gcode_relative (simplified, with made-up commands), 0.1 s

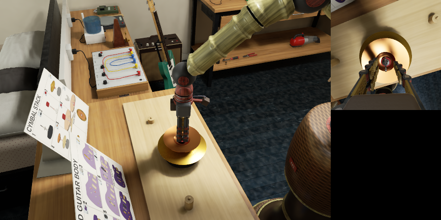R 643 -101 147, 0 0 -100, -7 -100 0, 44. Base. Camera 733 647 921, -2 -75 -66, -100 5 -2

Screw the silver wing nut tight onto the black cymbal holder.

G91 G1 X-0.3 Y-0.3 Z-3.4
